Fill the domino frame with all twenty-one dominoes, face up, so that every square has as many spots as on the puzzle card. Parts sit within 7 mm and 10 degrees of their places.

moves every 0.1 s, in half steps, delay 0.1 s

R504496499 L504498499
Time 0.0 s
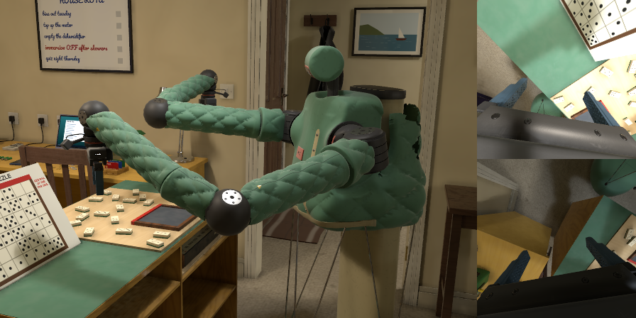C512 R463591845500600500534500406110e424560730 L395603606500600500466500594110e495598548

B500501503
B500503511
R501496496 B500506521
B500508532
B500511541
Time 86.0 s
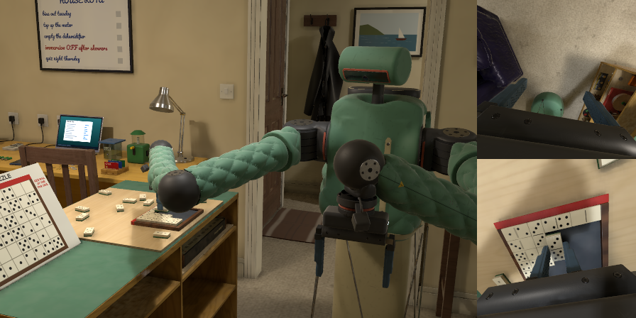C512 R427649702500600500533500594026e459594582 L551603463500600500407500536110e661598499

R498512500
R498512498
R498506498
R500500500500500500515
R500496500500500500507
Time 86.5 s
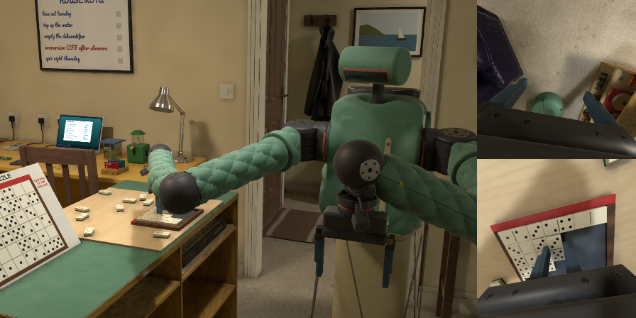C512 R426652701500600500533500594026e460595582 L551603463500600500407500536110e661598499

hold
hold
hold
hold
R502484502
R498472500500500500533
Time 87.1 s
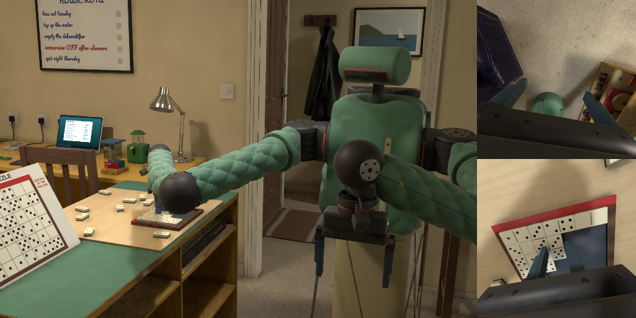C512 R426651701500600500533500594033e460595582 L551603463501600500407500536110e661598499

R480470499500498500500
R455474499
R422482496498496500500
R396490494498494500500e486502514
R377494493500494502500
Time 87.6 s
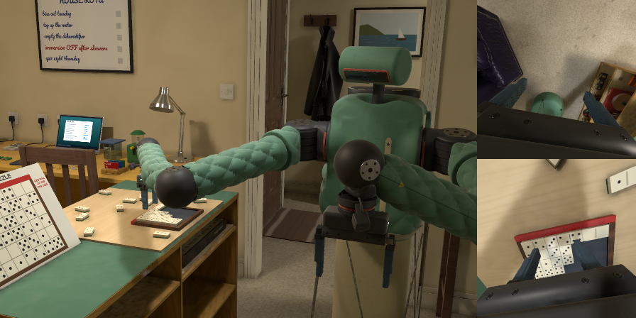C512 R409646700501600500530500595066e456592586 L551603463500600500407500536110e661598499

R373496492500494502500
R373494492500494502500
R373496492500494502500
R371500492500494502500
R373504494500494502500e465506548
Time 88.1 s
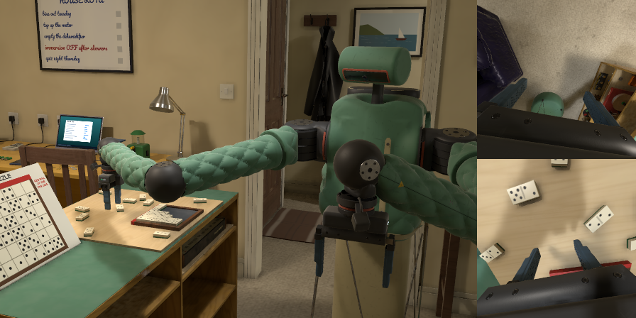C512 R374646697501600500525500597066e447590596 L551603463500600500407500536110e661598499

R388508495498494502500e469512547
R408512494
R441512497500498502500
R471512498500498502500
R492506499
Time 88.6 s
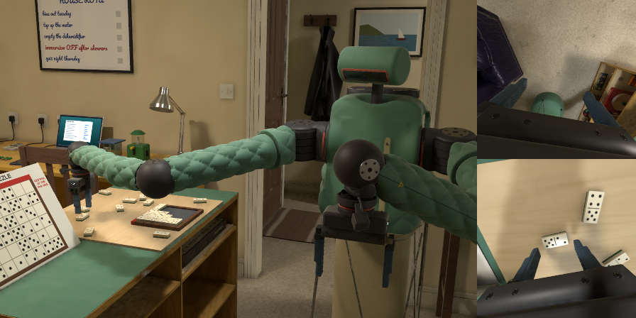C512 R353650695501600500522500598066e440591606 L551603463501600500407500536110e661598499

R498504500
hold
R502498502
hold
hold
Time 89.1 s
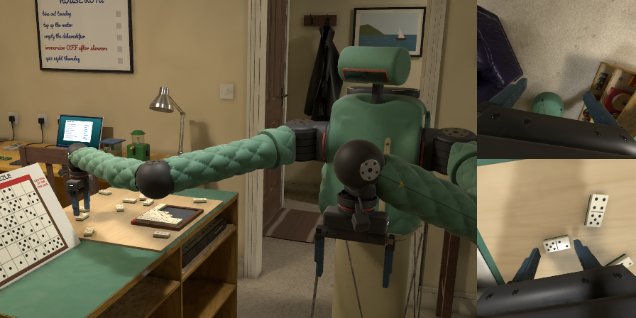C512 R353651695500600500522500598066e440592606 L551603463500600500407500536110e661598499

R502506502
R502516502
R502516502
R502508502
R502502502
